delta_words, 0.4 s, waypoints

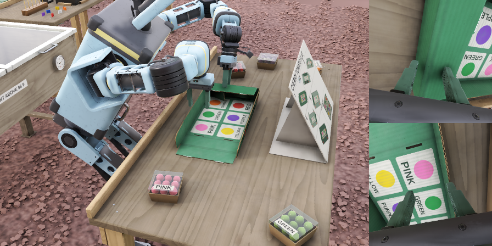R 27 742 1316, 2 100 0, -94 2 33, 56. L 149 767 1526, -11 94 -32, -31 -34 -89, 43. Base. Camera 1636, -2 53 85, 100 4 0

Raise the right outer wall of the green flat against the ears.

R left 30 down 48 away 11 tipaway 0 close 35 L right 1 down 6 away 2 tipaway 1 close 1 B500500500
